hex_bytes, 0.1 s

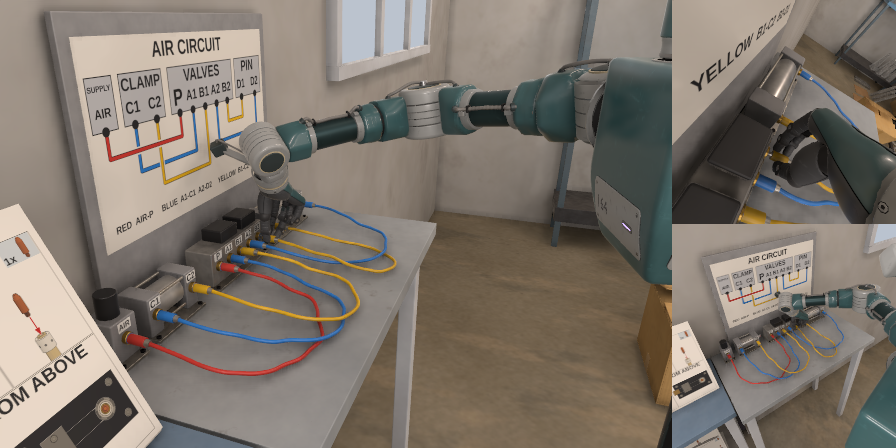R -133 406 967, -18 98 -2, 37 9 93, 10, tips 13 33 125, 24 57 125, 6 59 125, -10 43 56, -22 42 51. Base. Camera 454, 0 37 93, 100 0 0

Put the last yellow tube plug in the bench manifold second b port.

800800800800800800E05800800800800800800800800800800800800800800800800800800
